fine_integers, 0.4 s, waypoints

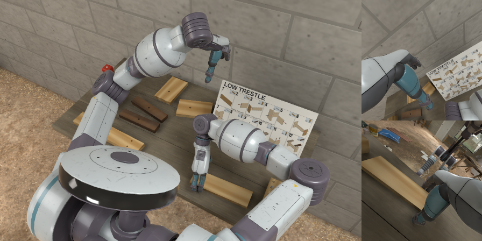R 530 16 21, 0 0 -100, -98 -22 0, 94, tips 21 0 153, 30 115 154, 5 115 155. L 752 78 447, 0 0 -100, -100 0 0, 119, tips 22 14 152, 30 -130 154, 6 -130 154. Base. Camera -73 -300 1222, 53 36 -77, 51 -86 -4
53001,1575,2121,24470,-19659,-42,9436,2087,48,15330,2979,11510,15448,532,11539,15541,75226,7821,44708,-22202,22215,19,11900,2152,1358,15193,2991,-12962,15359,582,-13016,15447,0,0,0

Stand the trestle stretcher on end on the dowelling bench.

53617,-1249,2085,24493,-19687,21,9283,2093,153,15331,2974,11500,15394,548,11505,15441,75163,7751,44761,-22194,22209,19,11900,2152,1358,15193,2991,-12962,15359,582,-13016,15446,-8,9,-2
